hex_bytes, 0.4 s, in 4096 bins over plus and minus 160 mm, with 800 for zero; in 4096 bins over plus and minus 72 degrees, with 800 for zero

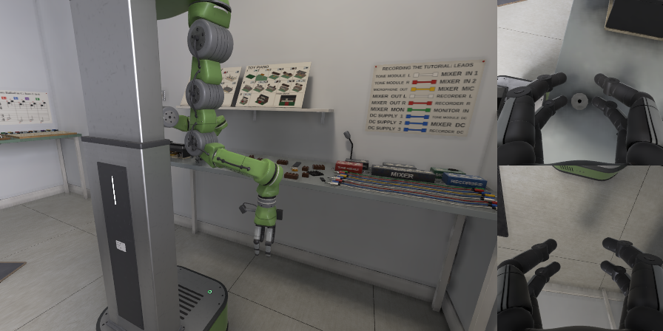R 64 448 685, 0 100 0, 23 0 97, 60, tips 18 -38 147, 18 38 147, -18 38 147, -18 -38 147. L -300 292 1340, -55 82 16, 27 0 96, 36, tips 18 26 146, 18 -26 146, -18 -26 146, -18 26 146. Base. Camera 1107, 1 24 97, 100 -2 0

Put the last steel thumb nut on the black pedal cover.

8008008008008008008618008008008008008008008008008008008007C380285C800800800B60800800800800800800800800800800800800800800800
